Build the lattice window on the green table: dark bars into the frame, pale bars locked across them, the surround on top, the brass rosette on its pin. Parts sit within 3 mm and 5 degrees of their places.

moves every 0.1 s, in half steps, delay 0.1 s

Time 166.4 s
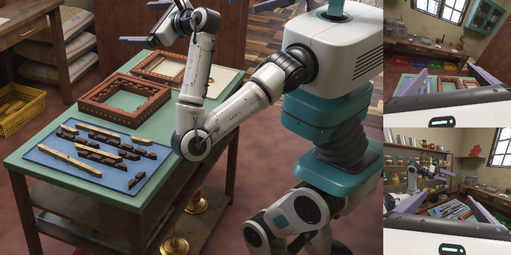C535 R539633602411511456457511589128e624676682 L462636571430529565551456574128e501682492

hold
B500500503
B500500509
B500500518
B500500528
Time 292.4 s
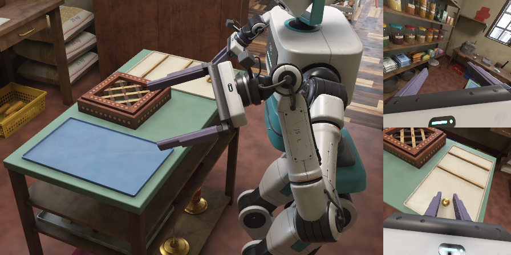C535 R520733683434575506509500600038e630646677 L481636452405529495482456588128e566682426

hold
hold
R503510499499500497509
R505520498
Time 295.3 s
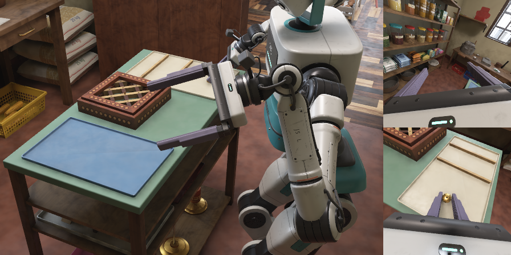C535 R521741683435576506509500600030e629650678 L481636452405529495482456588128e566682426

R498458499
R496448498e506470492
R490436493e508470491
R470434483
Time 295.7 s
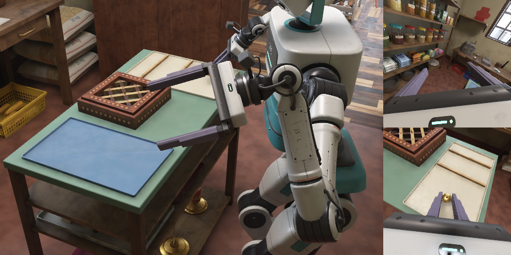C535 R520730683435576506509500600030e631643677 L481636452405529495482456588128e566682426

R443438470
R422452458
R412470452
R406486449499502502500
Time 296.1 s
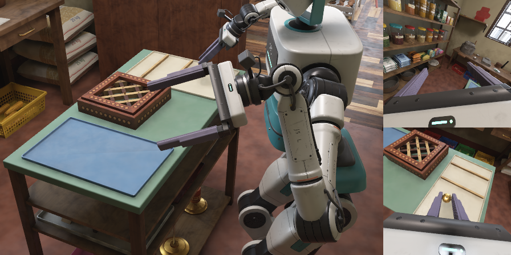C535 R507718675435576506509500600030e619648684 L481636452405529495482456588128e566682426

R406494449
R407498448500502500500
R407498448
R407498448502502501500
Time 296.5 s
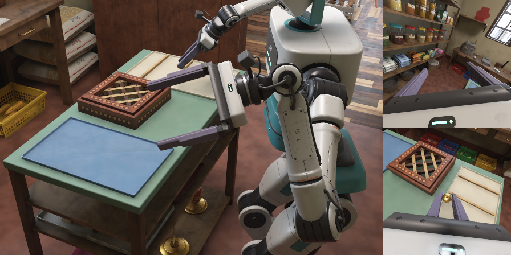C535 R486717664436576506510500599030e592652693 L481636452405529495482456588128e566682426

R409500448
R409500448499502502500
R408500446
R407502448e387498474
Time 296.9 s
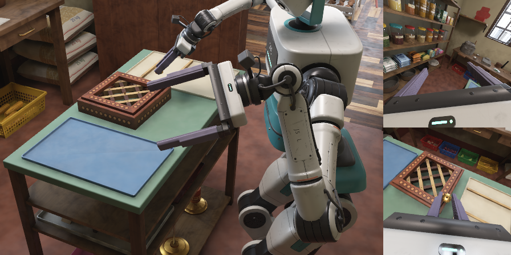C535 R463717651436576507512500599030e565653692 L481636452405529495482456588128e566682426

R409506448500502500500
R414512451
R424526455
R442532467
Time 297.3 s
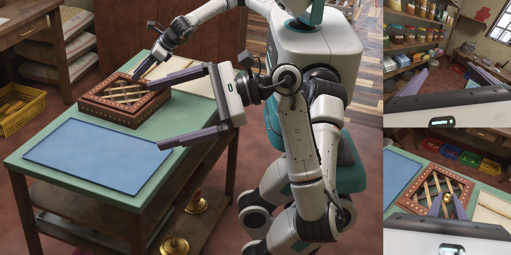C535 R446720642436576508513500599030e543654683 L481636452405530495482456588128e566682425

R468532482
R489524495
R498512499
hold
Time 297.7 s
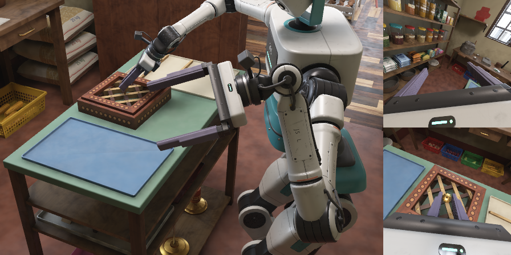C535 R439726638436576508513500599030e539656680 L481636452405529495482456588128e566682425

hold
R502504501502502501500
R504510502
R504514500
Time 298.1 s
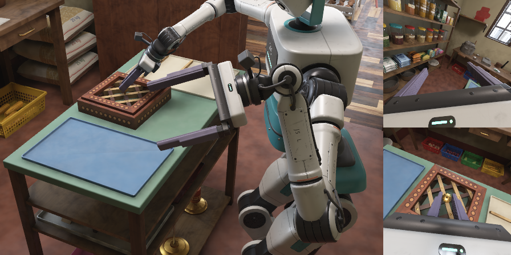C535 R440726638435576509514500599030e538657680 L481636452405529495482456588128e566682425

R502514501
R500514500
R500514500
R500512500
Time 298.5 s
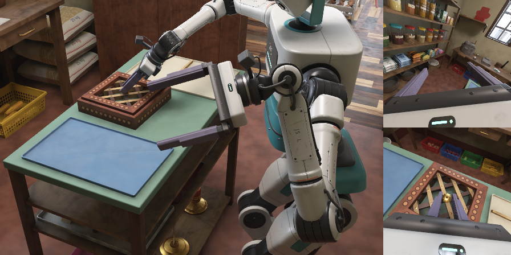C535 R440729638435576509514500599030e538658679 L481636452405529495482456588128e566682425

R500510500
hold
hold
R500502500501500498510
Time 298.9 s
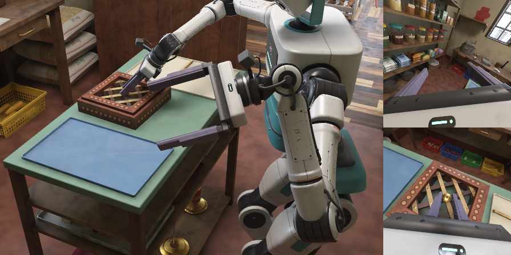C535 R440731638435576509514500599030e538659679 L481636452405529495482456588128e566682425

R500502500501500498508
hold
hold
hold
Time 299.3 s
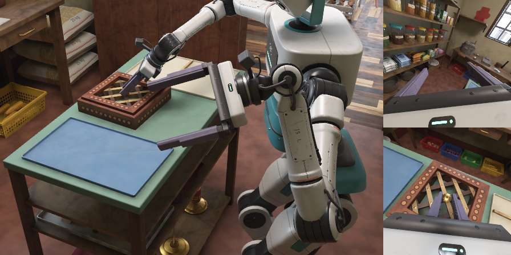C535 R440731638436576509514499599038e538659679 L481636452405529495482456588128e566682425

hold
R500496500
R500488500
R500476500
R503462503
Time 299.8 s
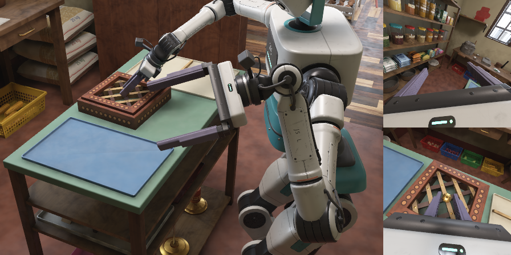C535 R440730638436576509513499599038e538658680 L481636452405529495482456588128e566682425

R509452508e516476513
R526442515e530472521
R543434527500500500500e550474532
R560434538e568480540
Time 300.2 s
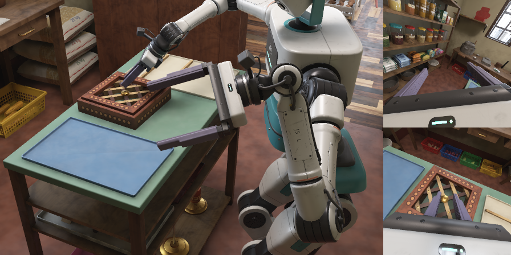C535 R444718641436576509513499599038e545653684 L481636452405529495482456588128e566682426

R572440546e586484539
R578448551e595490536
R582456552e602496530
R577466550
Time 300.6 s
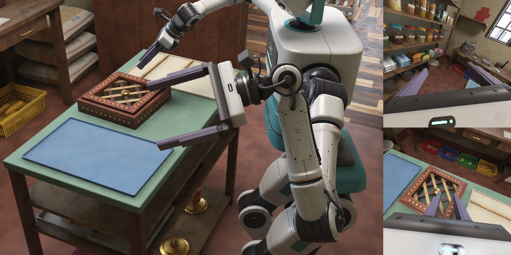C535 R460705651435576509513499599038e566650692 L481636452405529495482456588128e566682426

R566476543
R546486530
R525494517
R512498507
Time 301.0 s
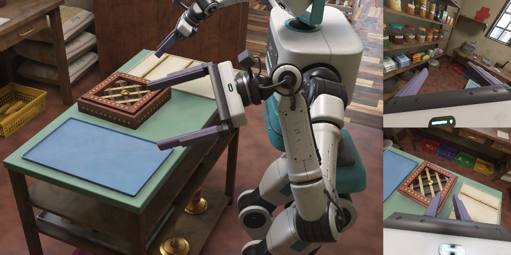C535 R473700659435576509513499599038e580651694 L481636452405529495482456588128e566682426

R503500503
hold
hold
hold
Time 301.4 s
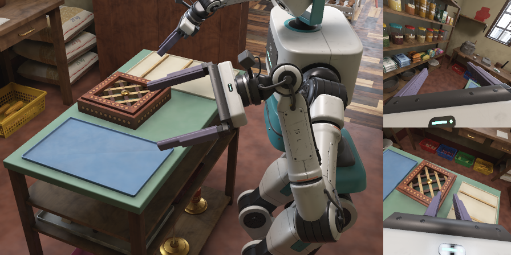C535 R474700660436576509513499599038e580651694 L481636452405529495482456588128e566682426

hold
hold
hold
hold
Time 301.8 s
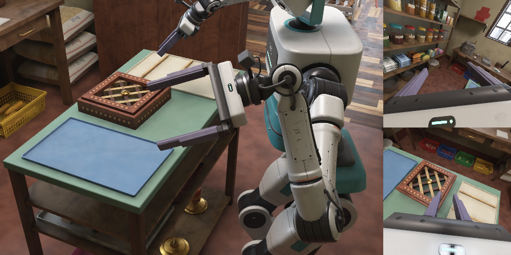C535 R474700660436576509513499599038e580651694 L481636452405529495482456588128e566682426

hold
hold
hold
hold
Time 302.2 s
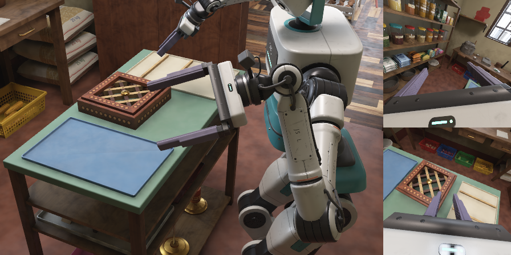C535 R474700660436576509513499599038e580651694 L481636452405529495482456588128e566682426

done
